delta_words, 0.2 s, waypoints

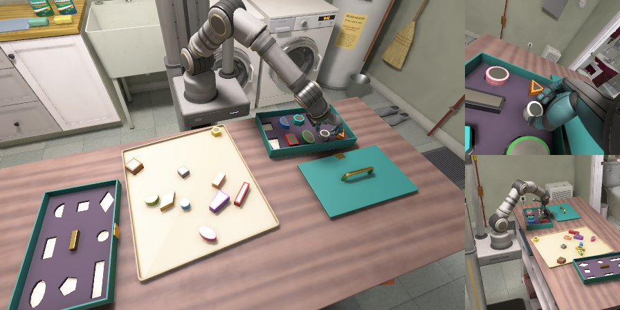R 342 566 599, 6 97 25, 98 -1 -19, 37, tips 13 15 104, 20 64 106, 5 64 105. Base. Camera 1478, 1 76 65, 100 -2 0

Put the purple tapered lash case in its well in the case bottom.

R left 70 up 30 near 50 tipnear 4 cw 4 tipleft 2 close 2t500501500i501499500m500498499 B500501500
